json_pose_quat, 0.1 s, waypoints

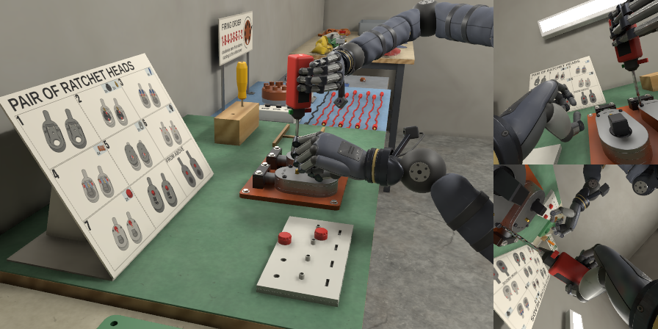R 552 -20 213, 77 64 -2, -64 77 -3, 36, tips 15 20 124, 21 71 125, 4 71 125, -13 70 122, -28 87 110. L 513 128 85, 72 -33 -61, -69 -18 -71, 5, tips 18 -32 107, 18 -62 108, 7 -43 74, -10 -40 66, -21 -39 60. Base. Camera 366 967 422, 27 -89 -37, -96 -29 0
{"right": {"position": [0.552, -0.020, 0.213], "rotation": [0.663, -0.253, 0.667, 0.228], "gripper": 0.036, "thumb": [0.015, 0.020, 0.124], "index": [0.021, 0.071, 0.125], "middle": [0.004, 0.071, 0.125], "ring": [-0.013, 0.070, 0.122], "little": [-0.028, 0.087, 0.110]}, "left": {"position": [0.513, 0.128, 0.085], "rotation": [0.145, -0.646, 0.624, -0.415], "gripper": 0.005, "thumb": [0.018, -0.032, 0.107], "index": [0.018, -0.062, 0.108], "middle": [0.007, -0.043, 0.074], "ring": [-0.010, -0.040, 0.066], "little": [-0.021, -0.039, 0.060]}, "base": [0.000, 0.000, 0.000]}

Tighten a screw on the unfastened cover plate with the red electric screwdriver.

{"right": {"position": [0.555, -0.021, 0.207], "rotation": [0.661, -0.258, 0.668, 0.224], "gripper": 0.021, "thumb": [0.017, 0.063, 0.106], "index": [0.020, 0.047, 0.117], "middle": [0.004, 0.060, 0.121], "ring": [-0.012, 0.063, 0.120], "little": [-0.028, 0.088, 0.110]}, "left": {"position": [0.514, 0.128, 0.085], "rotation": [0.149, -0.641, 0.628, -0.416], "thumb": [0.018, -0.033, 0.107], "index": [0.018, -0.061, 0.108]}, "base": [0.000, 0.000, -0.001]}
